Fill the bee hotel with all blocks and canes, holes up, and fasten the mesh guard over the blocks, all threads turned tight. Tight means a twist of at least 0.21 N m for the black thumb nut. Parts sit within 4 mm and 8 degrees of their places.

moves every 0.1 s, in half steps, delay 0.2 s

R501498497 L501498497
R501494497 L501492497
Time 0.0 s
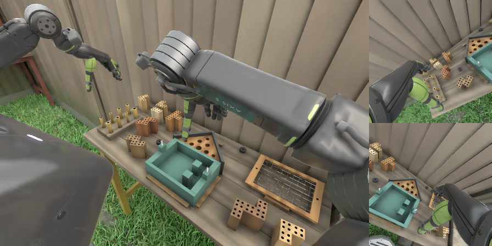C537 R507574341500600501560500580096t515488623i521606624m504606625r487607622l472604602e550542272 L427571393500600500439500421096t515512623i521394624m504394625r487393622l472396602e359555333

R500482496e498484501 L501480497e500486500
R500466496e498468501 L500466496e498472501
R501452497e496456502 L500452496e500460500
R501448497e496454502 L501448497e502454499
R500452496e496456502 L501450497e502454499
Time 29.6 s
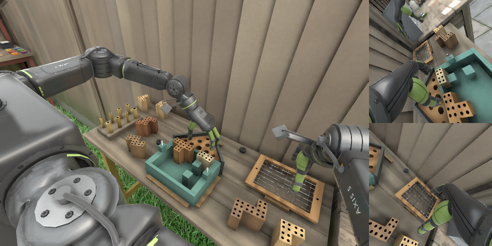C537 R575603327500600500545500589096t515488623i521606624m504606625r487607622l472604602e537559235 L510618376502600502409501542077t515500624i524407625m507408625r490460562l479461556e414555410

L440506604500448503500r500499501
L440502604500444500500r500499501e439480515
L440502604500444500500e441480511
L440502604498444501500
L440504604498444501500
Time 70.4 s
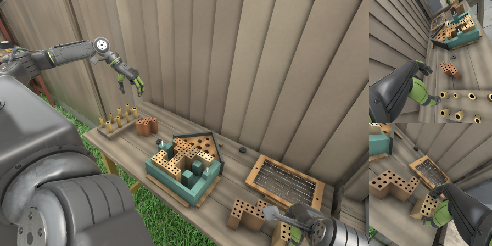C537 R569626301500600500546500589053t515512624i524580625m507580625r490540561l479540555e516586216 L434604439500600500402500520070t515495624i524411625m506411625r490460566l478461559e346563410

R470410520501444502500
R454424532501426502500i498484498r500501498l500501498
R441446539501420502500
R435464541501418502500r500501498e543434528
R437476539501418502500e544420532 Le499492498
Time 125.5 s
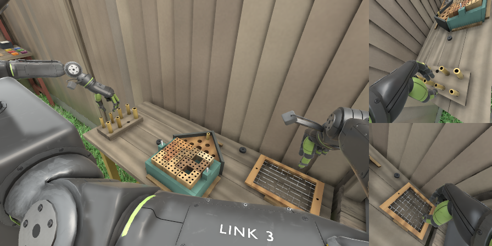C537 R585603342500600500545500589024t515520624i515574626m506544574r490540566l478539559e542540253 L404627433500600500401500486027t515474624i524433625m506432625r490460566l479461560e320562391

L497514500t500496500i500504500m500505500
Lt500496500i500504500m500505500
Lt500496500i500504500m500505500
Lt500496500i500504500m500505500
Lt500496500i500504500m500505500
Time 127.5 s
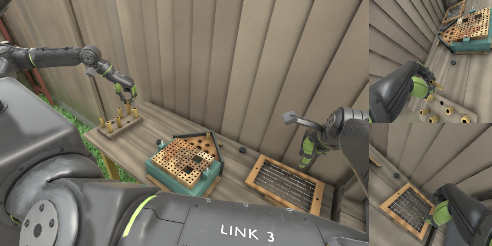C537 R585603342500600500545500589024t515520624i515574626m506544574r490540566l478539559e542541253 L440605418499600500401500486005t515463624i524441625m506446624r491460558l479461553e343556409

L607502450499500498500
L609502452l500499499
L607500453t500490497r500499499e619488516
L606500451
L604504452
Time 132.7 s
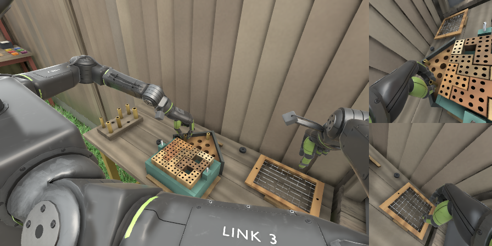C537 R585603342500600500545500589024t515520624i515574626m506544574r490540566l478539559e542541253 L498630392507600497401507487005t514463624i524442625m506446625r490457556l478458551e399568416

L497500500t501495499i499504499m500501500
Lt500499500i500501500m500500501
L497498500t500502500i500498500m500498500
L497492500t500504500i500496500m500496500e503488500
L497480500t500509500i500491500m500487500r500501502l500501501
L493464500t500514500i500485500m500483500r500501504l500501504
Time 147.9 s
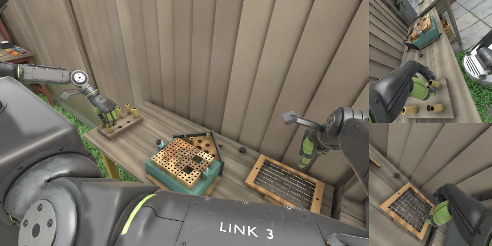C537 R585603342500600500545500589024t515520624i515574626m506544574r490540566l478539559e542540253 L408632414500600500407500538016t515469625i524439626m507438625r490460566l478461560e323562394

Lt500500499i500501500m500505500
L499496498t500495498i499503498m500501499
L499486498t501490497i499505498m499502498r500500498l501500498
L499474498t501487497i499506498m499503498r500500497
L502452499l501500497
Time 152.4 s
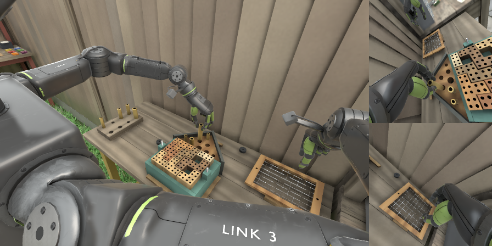C537 R585603342500600500545500589024t515520624i515574626m506544574r490540566l478539559e541540253 L514616391500600500407500538011t515467624i524441626m506440625r490457556l478458550e417558409

L497508500
L498508497
L498508497
L496510498t501489497
L496510501
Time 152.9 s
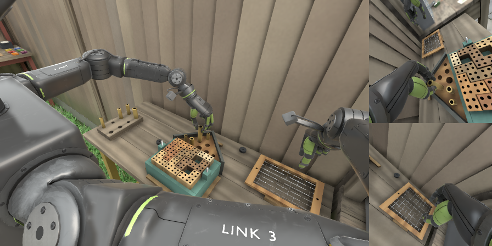C537 R585603342500600500545500589024t515520624i515574626m506544574r490540566l478539559e541540253 L514619391500600498407501538011t515467624i524441626m506440625r490457556l478458550e417561409

L496510501
L497508500
L497508500
L497508500
L497510500
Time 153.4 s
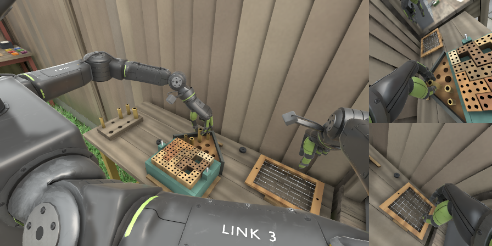C537 R585603342500600500545500589024t515520624i515574626m506544574r490540566l478539559e541540253 L514622391500600498407501538011t515467624i524441626m506440625r490457556l478458550e417563409

L497510500
L496508498
L496508498
L497508500
L497510500
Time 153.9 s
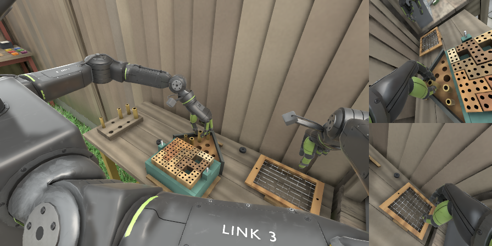C537 R585603342500600500545500589024t515520624i515574626m506544574r490540566l478539559e541540253 L514626391500600498407501538011t515467624i524441626m506440625r490457556l478458550e417565409

L497510500
L496508501
L496508501
L497510500e505500496
L497510500e505500496
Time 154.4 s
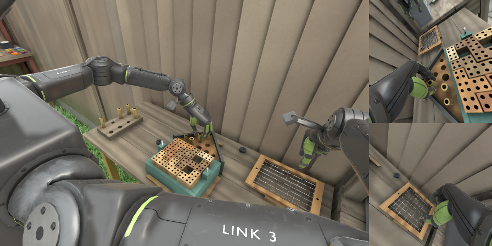C537 R585603342500600500545500589024t515520624i515574626m506544574r490540566l478539559e541540253 L514629391500600498407501538011t515467624i524441626m506440625r490457556l478458550e418567409

L497504500
L496502498
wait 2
L497500500t500494499i499504499m500503499
Lt500499500i500501500m500501500
L497498500t500502500i500498500m500498500
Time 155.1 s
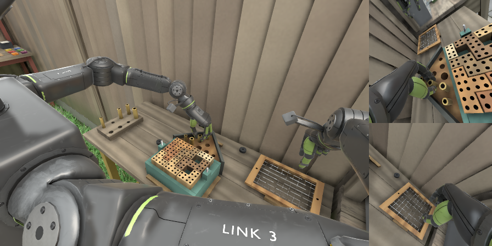C537 R585603342500600500545500589024t515520624i515574626m506544574r490540566l478539559e541540253 L514631391501600498407501538012t514467625i524441626m506440625r490457556l478458550e418567408

L497492500t500504500i500496500m500496500
L497480500t500509500i501488500m500490500r500501502l500501501
L493464500t501514499i500484499m500485500r500502504l500501503
L474446512502498499500t501510499i499488499m500490500r500501503l501502506
L451436529502496499500r500501506l500501504
L425452546500494500500t500501500i500499500l500500502e427468529
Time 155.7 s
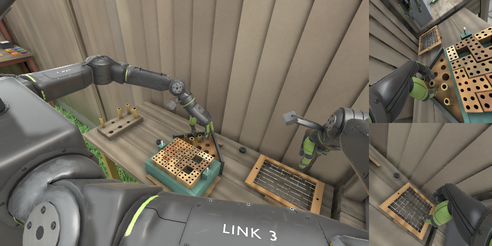C537 R586603342500600500545500589024t515520624i515574626m506544574r490540566l478539559e541540253 L513626392500600498407501538036t515478624i524428626m506427625r490459558l478459552e415563410

L404476559500492500500r500500504l500500502e408480531
L398492564500490500500r500500502e405496526
L398500564500490500500r500500502e404502519
L399504562500492503500l501500502e408504511
L399502562501490502500e406506505
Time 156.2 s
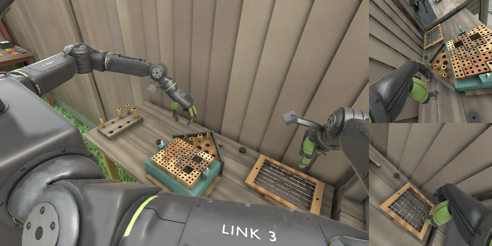C537 R585603342500600500545500589024t515520624i515574626m506544574r490540566l478539559e541540253 L488618408501600499404502530041t515481624i524425625m506425625r490459564l478460557e390558418

Re502506503 L397504562500490500500r500501501e407506499
L398502564500490500500l500501501
L397504562500490503500
L399500562501490502500
L398504564501492502500e427506482
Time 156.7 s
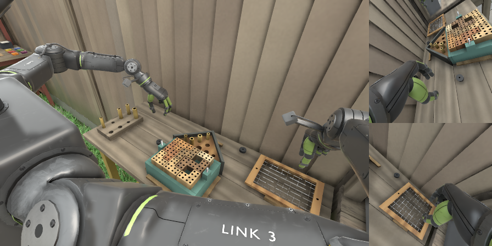C537 R585603342500600500545500589024t515520624i515574626m506544574r490540566l478539559e542540253 L463619424501600499402501521041t515481624i524425625m506425625r490460566l479461559e364560417

L399504562500492500500e436502481
L407506559500492500500
L417512552501494502500
L447516532
L475518514
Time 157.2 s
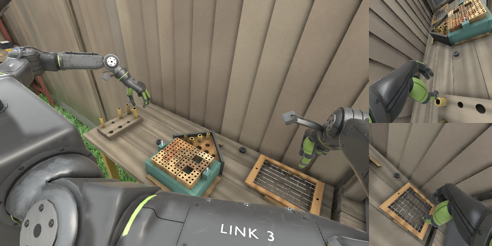C537 R585603342500600500545500589024t515520624i515574626m506544574r490540566l478539559e542540253 L437620442501600500401501513041t515481624i524425625m506425625r490460566l478461559e346562411

L492512503
L499502498500498500500
L500498497
hold
hold
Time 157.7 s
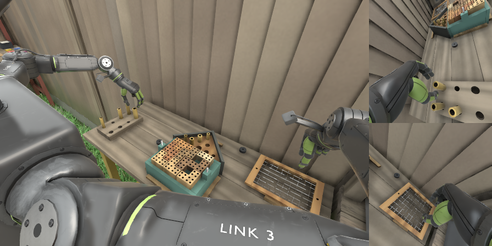C537 R585603342500600500545500589024t515520624i515574626m506544574r490540566l478539559e542540253 L432624445500600500401500512041t515481624i524425625m506425625r490460566l478461559e345563410

hold
hold
L502498499
hold
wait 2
L499518498t500495500i500505500m500505500
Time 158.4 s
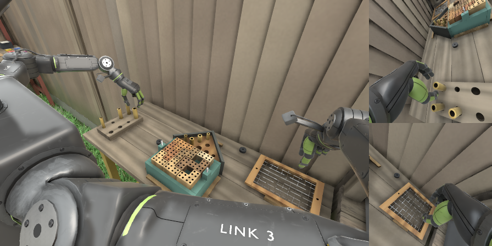C537 R585603342500600500545500589024t515520624i515574626m506544574r490540566l478539559e542540253 L432624445500600500401500512041t515481624i524425625m506425625r490460566l478461559e346563411

L500536500
L500536500i500505500m500505500
L500526500t500496500i500505500m500505500
L499514498i500505500m500505500
Lt500496500i500505500m500505500
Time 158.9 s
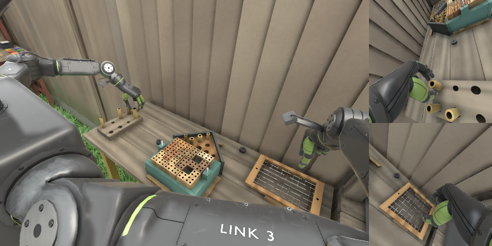C537 R585603342500600500545500589024t515520624i515574626m506544574r490540566l478539559e542540253 L432632445500600500401500512029t515475624i524432625m506432625r490460566l478461559e347565411

L499498498t500496500i500505500m500505500
Lt500496500i500505500m500505500
Lt500496500i500505500m500505500
L499496498t500501500i500505500m500505500
L499486498t500496499i499501499m500501499
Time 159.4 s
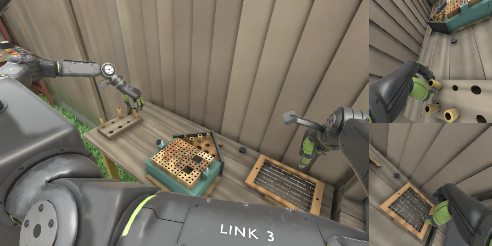C537 R585603342500600500545500589024t515520624i515574626m506544574r490540566l478539559e542540253 L432632445500600500401500512019t515472625i524438626m506438626r490460566l478461559e347566411

L499472498t501491498i499502499m500502498r500499498l501499498
L504450495t501485496i499503498m500503497r500500497e498476501
L513430488t501488497i499505499r500500497l501499497
L543430463i499507498m500506498r500500497
L572442439r500500497l500500498
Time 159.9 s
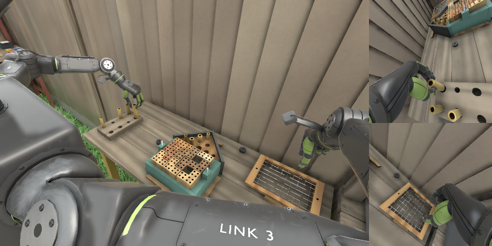C537 R585603342500600500545500589024t515520624i515574626m506544574r490540566l478539559e542540253 L434622444500600500401500512017t515470624i524438625m506438625r490460564l479460557e346562411

L591460428r500500497l500500498
L597472423e564478522
L599480422500502500500r500500497l500499498e574478522
L598482420e582480519
L596484418r500499497l500499498e588478514
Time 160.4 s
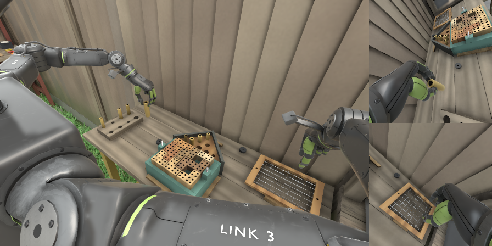C537 R585603342500600500545500589024t515520624i515574626m506544574r490540566l478539559e542540253 L458611425500600500401500513017t515470624i524439625m506439625r490460560l479460554e360556416

L596482421e592478509
L596480421e600478503
L598482420r499499499l500499498e602480496
L596484421e608480487
L597484423e609482479
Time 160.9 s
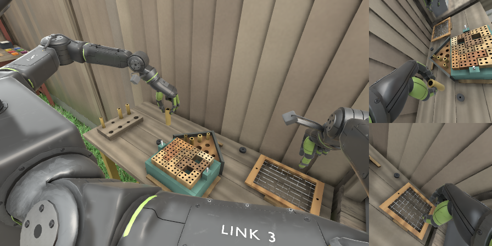C537 R585603342500600500545500589024t515520624i515574626m506544574r490540566l478539559e542540253 L485607403500600500401500513017t515470624i524439625m506439625r490459557l478459552e386550417

L597490423r500498499e610488470
L591502425e604498465
L567528443e580514470
L541550465e554528479
L516548485e527526490
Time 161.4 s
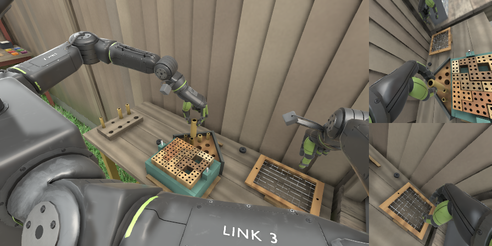C537 R586603341500600500545500589024t515520624i515574626m506544574r490540566l478539559e541540253 L512610382499600500401499513017t515470624i524439625m506439625r490457556l478458550e414548410

L500530497
L496512501
hold
hold
hold
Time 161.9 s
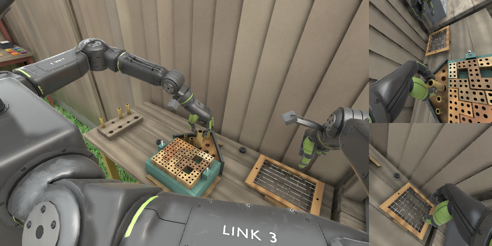C537 R585603342500600500545500589024t515520624i515574626m506544574r490540566l478539559e541540253 L513616381500600500401500513017t515470624i524439625m506439625r490457556l478458550e418551408

hold
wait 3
L494496499
L493496500
hold
hold
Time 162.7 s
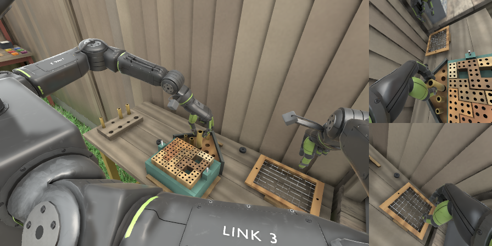C537 R585603342500600500545500589024t515520624i515574626m506544574r490540566l478539559e541540253 L513616381500600500401500513017t515470624i524439625m506439625r490457556l478458550e417551409

hold
L498500501
L501504502497500500500
L500508500496500498500
L497508500
L496508501
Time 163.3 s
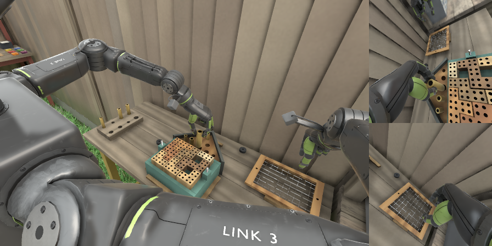C537 R585603342500600500545500589024t515520624i515574626m506544574r490540566l478539559e541540253 L513617381501600499401501513017t515470624i524439625m506439625r490457556l478458550e417553409

L497510500
L497510500
L496510498
L497508500
L497508500
